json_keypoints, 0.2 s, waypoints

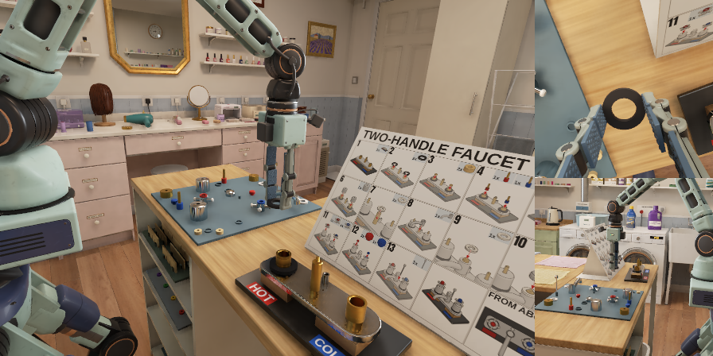R 481 -179 113, 0 0 -100, -3 -100 0, 46. Base. Camera 90 -685 362, 55 77 -31, 82 -57 3
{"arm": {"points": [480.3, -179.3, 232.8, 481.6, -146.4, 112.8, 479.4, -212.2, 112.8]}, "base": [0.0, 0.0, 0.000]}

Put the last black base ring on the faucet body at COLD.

{"arm": {"points": [464.5, -231.9, 238.8, 465.6, -202.3, 118.5, 464.5, -263.5, 119.0]}, "base": [0.0, -0.1, 0.000]}
